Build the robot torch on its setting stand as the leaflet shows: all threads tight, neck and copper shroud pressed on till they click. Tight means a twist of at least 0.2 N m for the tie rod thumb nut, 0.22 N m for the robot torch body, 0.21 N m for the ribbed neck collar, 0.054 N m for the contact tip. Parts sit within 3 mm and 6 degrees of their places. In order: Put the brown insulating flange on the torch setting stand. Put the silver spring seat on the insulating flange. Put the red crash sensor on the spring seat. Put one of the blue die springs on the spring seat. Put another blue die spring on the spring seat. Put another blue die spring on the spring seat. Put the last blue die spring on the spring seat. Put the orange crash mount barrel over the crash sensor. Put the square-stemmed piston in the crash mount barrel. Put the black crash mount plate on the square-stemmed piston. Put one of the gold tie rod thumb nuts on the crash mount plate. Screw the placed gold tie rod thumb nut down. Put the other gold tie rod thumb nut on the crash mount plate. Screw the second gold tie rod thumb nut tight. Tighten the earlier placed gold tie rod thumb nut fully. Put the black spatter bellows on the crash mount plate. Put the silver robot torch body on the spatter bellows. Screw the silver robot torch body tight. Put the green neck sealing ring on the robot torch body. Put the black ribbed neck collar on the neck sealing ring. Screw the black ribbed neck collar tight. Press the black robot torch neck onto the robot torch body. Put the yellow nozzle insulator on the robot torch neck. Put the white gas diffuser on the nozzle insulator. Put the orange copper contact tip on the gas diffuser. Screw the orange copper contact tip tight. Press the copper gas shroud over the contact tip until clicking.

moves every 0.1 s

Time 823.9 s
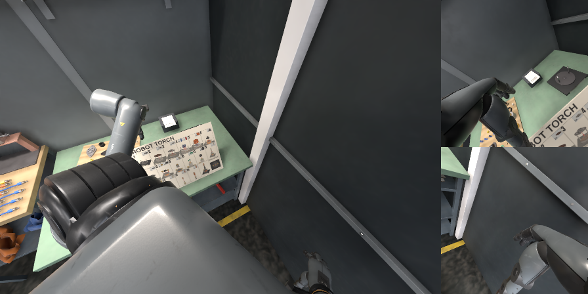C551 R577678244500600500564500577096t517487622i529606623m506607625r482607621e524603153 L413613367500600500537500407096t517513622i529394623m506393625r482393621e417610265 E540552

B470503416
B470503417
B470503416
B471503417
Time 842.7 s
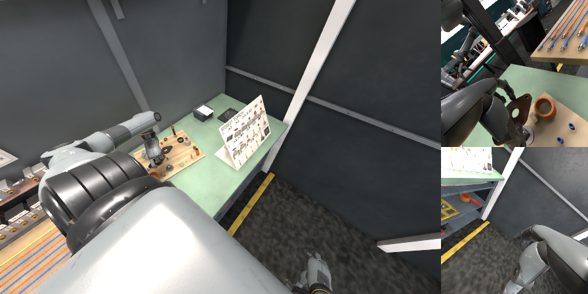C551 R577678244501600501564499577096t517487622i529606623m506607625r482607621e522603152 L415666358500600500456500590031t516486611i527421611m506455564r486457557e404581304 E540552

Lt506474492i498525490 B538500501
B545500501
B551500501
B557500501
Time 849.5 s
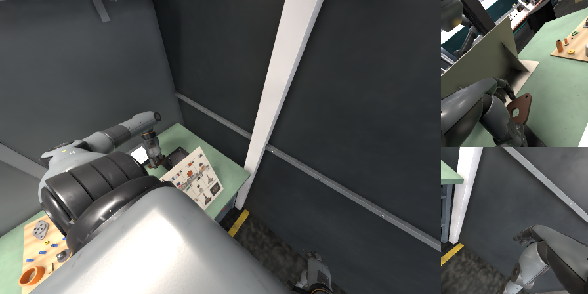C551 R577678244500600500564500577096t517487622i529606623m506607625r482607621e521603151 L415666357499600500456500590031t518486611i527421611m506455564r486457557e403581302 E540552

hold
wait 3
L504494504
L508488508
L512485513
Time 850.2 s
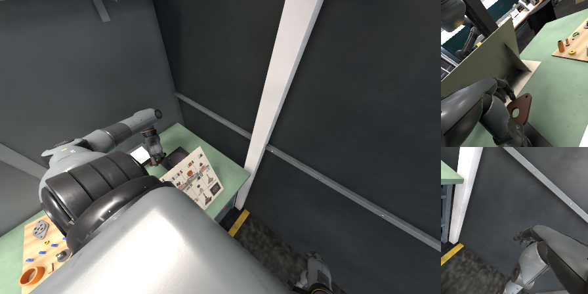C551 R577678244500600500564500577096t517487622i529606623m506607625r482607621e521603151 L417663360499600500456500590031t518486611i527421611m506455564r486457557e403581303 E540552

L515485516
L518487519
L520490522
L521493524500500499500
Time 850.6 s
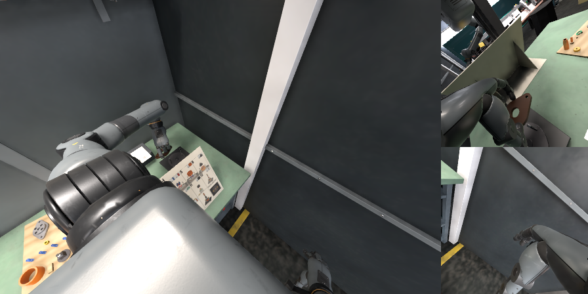C551 R577678244500600500564500577096t517487622i529606623m506607625r482607621e521603151 L425658369499600500456500590031t518486611i527421611m506455564r486457557e408581310 E540552

L521495523
L518498518
L513499513
L506499507
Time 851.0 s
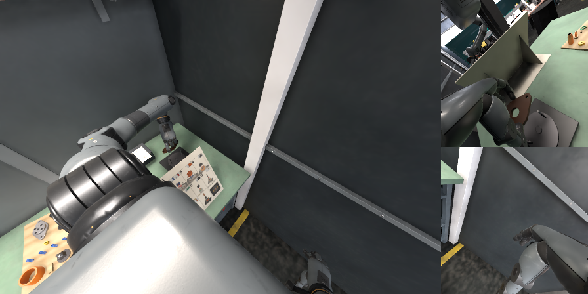C551 R577678244500600500564500577096t517487622i529606623m506607625r482607621e521603151 L432657376500600500456500590031t518486611i527421611m506455564r486457557e415583317 E540552

hold
L500500500
hold
hold
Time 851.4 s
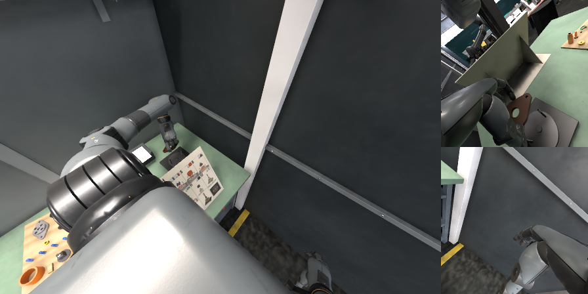C551 R577678244500600500564500577096t517487622i529606623m506607625r482607621e521603151 L432657376500600500456500590031t518486611i527421611m506455564r486457557e416583318 E540552

R500505500e500505500 L500505500e499504500
R500514500e500514500 L500513500e499512500
R500521500e500520500 L500520500e500520500
R500523500e500522501 L500523500e501522500
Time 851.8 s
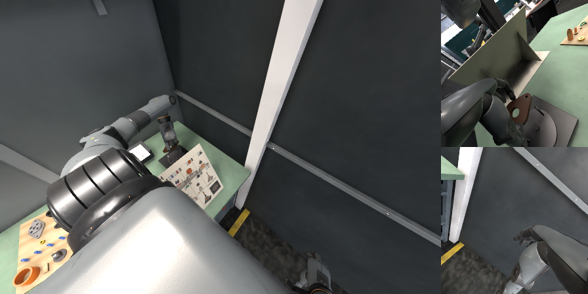C551 R577679244500600500564500577096t517487622i529606623m506607625r482607621e521602151 L432658376500600500456500590031t518486611i527421611m506455564r486457557e416582318 E540552

R500522500e500521501 L500522500t504474491i498525491e500521500
R500517500e500520499 L500517500e498519499
R500509500e500512499 L500509499e498512499
L500502499
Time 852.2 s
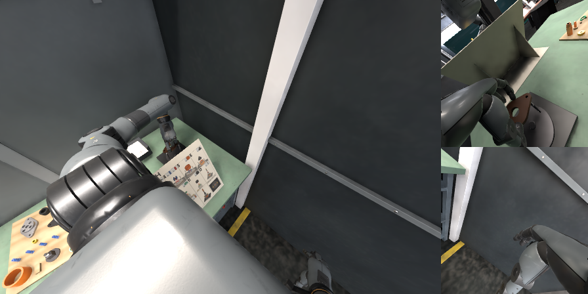C551 R577678244500600500564500577096t517487622i529606623m506607625r482607621e521603151 L432657376500600500456500590031t517485611i527421612m506455564r486457557e416583317 E540552

hold
hold
hold
L501503504498498504500
L501506506496497507500i498527489
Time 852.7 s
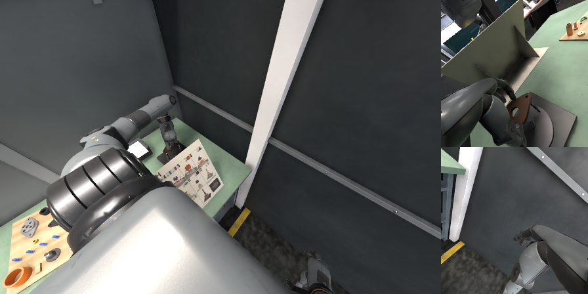C551 R577678244500600500564500577096t517487622i529606623m506607625r482607621e521603151 L432658377498600499455500589030t517484610i527420613m506455564r486457557e417583319 E540552

L501506506496497506500
L501504504498497504500
L500502501
R500500499 L499500499500500501500
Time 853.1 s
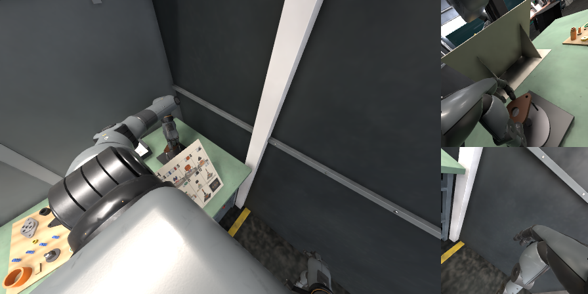C551 R577678244500600500564500577096t517487622i529606623m506607625r482607621e521603151 L432660378492600495452501588030t517484610i527420613m506455564r486457557e422584322 E540552

L499500499
hold
hold
L500501500
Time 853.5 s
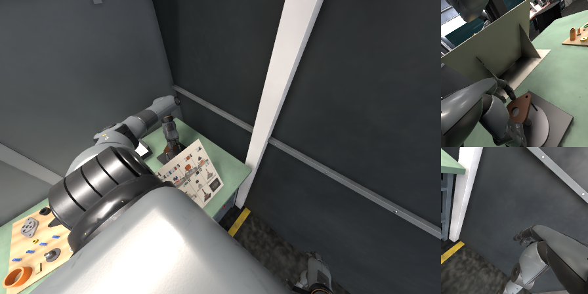C551 R577678244500600500564500577096t517487622i529606623m506607625r482607621e521603151 L432660378491599495452500588030t517484610i527420613m506455564r486457557e422584322 E540552

L500503500
L500504500
L500504500
L501504500
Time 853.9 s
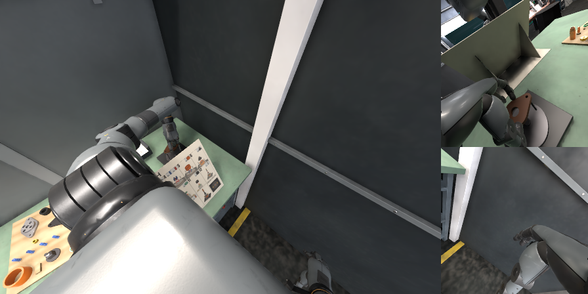C551 R577678244500600500564500577096t517487622i529606623m506607625r482607621e521603151 L432661378491599495452500588030t517484610i527420613m506455564r486457557e423585322 E540552

L500503500
hold
L500500500
hold
hold
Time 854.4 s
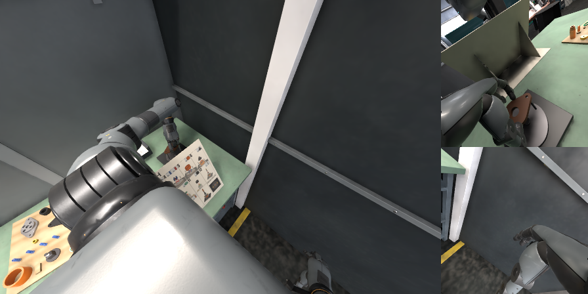C551 R577678244500600500564500577096t517487622i529606623m506607625r482607621e521603151 L432662378491599495452500588030t517484610i527420613m506455564r486457557e424585323 E540552

L500509500
L500518499
L500520500
L500519500
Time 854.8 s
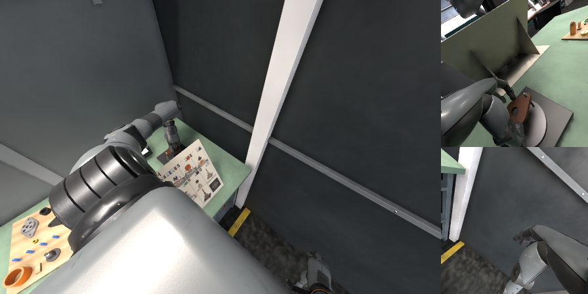C551 R577678244500600500564500577096t517487622i529606623m506607625r482607621e521603151 L432668378491599494452501588031t518485610i527420613m506455564r486457557e428587324 E540552

L500517500
L500515500
L500513500
L499515500
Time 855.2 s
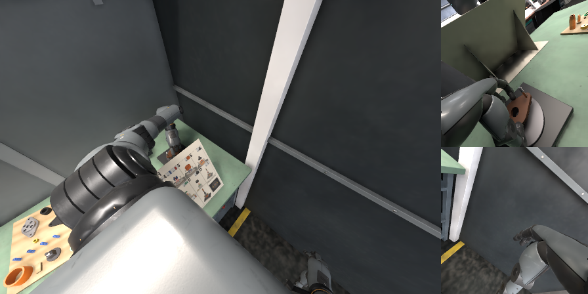C551 R577678245500600501564499577096t517487622i529606623m506607625r482607621e521603153 L432673380492600496452499588031t518485610i527421613m506455564r486457554e433589327 E540552

L499516501t501475493i498526488
L499516501
hold
L499513502
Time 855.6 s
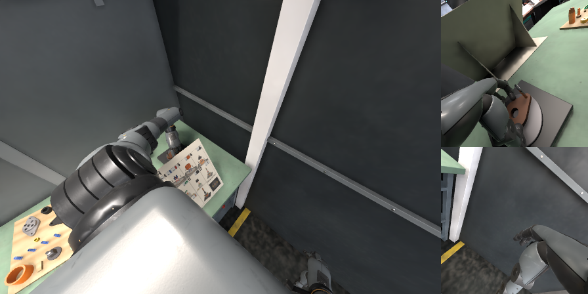C551 R577678245500600501564499577096t517487622i529606623m506607625r482607621e521603153 L432677380493600498452498588031t516486611i527422612m506455564r486457556e435590328 E540552

hold
hold
L501500500500500499500
L501501500501500496500
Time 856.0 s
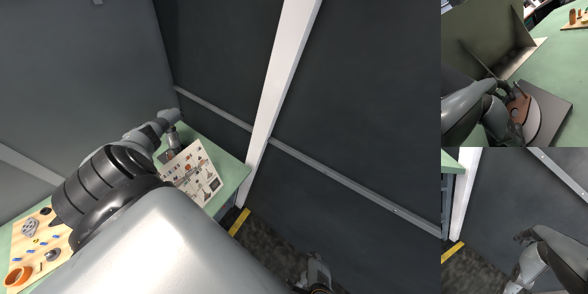C551 R577678244500600500564500577096t517487622i529606623m506607625r482607621e521603152 L432678378493600497452499588031t516485611i527421612m506455564r486457557e436590327 E540552

L501501500502500495500
L501502500502501496500
L501503500
L501504500
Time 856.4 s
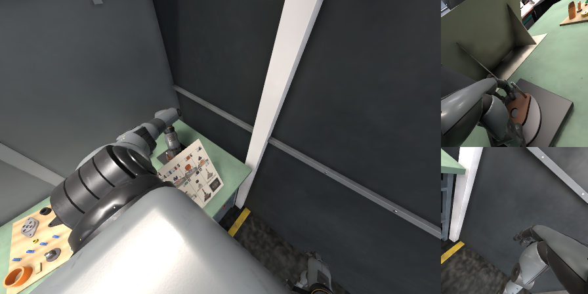C551 R577678244500600500564500577096t517487622i529606623m506607625r482607621e521603152 L432678378498600499452500588031t516486611i527422612m506455564r486457557e433590326 E540552

L501505500500500499500
hold
hold
L501503500t503480495i499519493
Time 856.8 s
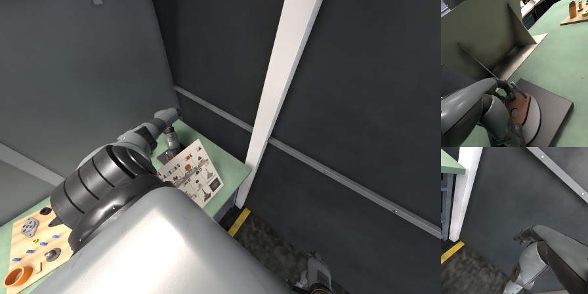C551 R577678244500600500564499577096t517487622i529606623m506607625r482607621e521603152 L432678378498600499451500587031t516486611i527421612m506455564r486457557e434590326 E540552

L501501500t501493499i500507498
Lt500500501i500500501
L501500500t500502502i500499502
L501497500t500502503i500498504
